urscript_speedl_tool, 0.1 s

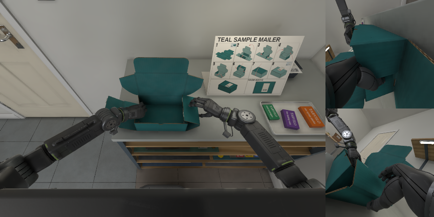R 151 565 353, -64 69 35, -60 -73 33, 63, tips 12 2 105, 18 77 105, 4 77 105, -10 78 103, -23 77 91. L -114 609 383, 4 65 76, -100 1 5, 0, tips 14 -38 102, 18 -48 105, 4 -47 104, -10 -45 103, -23 -46 92. Base. Head 0 57. Camera 646, 0 84 54, 100 0 0

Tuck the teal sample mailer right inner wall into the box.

speedl(in_tool([0.027, 0.042, 0.017, -0.01, 0.18, -0.16]), a=5) # right
rq_move(80) # right
set_thumb([0.000, 0.060, 0.010]) # right
set_index([0.000, -0.030, 0.010]) # right
set_middle([0.000, -0.022, 0.000]) # right
set_ring([0.000, 0.000, 0.000]) # right
set_little([0.000, 0.000, 0.000]) # right
speedl(in_tool([0.000, 0.000, 0.000, 0.00, 0.00, 0.00]), a=5) # left
rq_move(255) # left
set_thumb([0.000, 0.000, 0.000]) # left
set_index([0.000, 0.000, 0.000]) # left
set_middle([0.000, 0.000, 0.000]) # left
set_ring([0.000, 0.000, 0.000]) # left
set_little([0.000, 0.000, 0.000]) # left
set_base([0.000, 0.000, 0.00])
set_head([0.00, 0.00])
